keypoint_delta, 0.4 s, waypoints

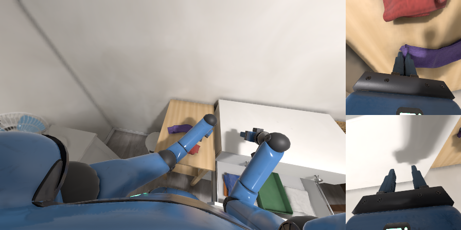R 430 597 324, 12 81 57, -98 0 21, 44. L 199 741 400, -3 99 12, -76 -10 64, 8. Base. Head 11 52. Camera 1054, 0 78 62, 100 0 0

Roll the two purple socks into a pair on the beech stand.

R500500501 L487492507515503491522498485 B500500500
